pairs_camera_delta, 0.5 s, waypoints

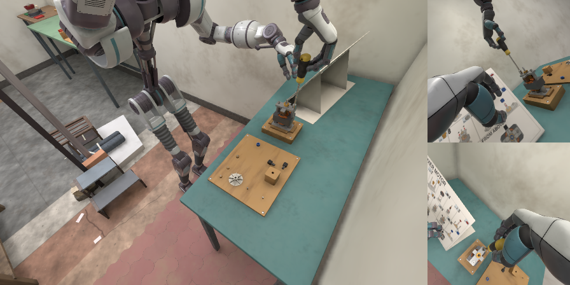R 305 -271 677, -12 55 83, 90 41 -14, 26, tips 22 34 153, 34 80 154, 9 82 155. L 374 -323 964, 31 93 20, -19 -15 97, 41, tips 21 -28 153, 30 -89 155, 6 -89 154. Base. Camera 1524, -12 -64 -76

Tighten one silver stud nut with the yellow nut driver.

R: position x=+0 y=+0 z=+1 rotation rx=+6.7 ry=+38.9 rz=+46.7 grip=-15 thumb thumb_x=+1 thumb_y=+18 thumb_z=-5 index index_x=-1 index_y=-8 index_z=-2 middle middle_x=+0 middle_y=-10 middle_z=-4 | L: position x=+0 y=+0 z=+0 grip=+1 thumb thumb_x=+0 thumb_y=+0 thumb_z=+0 index index_x=+0 index_y=+0 index_z=+0 middle middle_x=+0 middle_y=+0 middle_z=+0
